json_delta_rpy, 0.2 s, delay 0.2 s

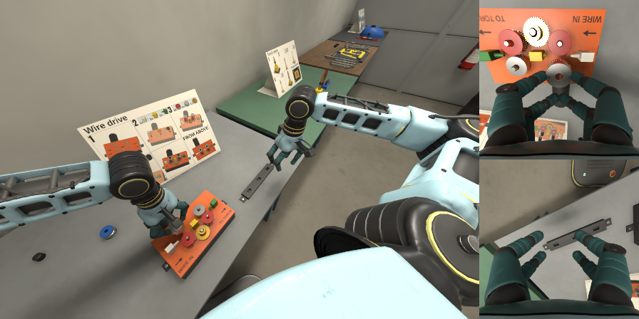R 372 -350 151, 0 0 -100, 1 100 0, 44, tips 18 -30 131, 19 30 131, -19 30 131, -19 -29 131. L 368 50 117, 0 0 -100, -40 92 0, 32, tips 19 24 130, 19 -25 131, -19 -7 126, -19 7 126. Base. Camera 122 -39 573, 58 -32 -75, -48 -88 0

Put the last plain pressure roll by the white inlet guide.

{"left": {"position": {"x": 0.5, "y": 0.2, "z": -5.4}, "grip": 0.15}}
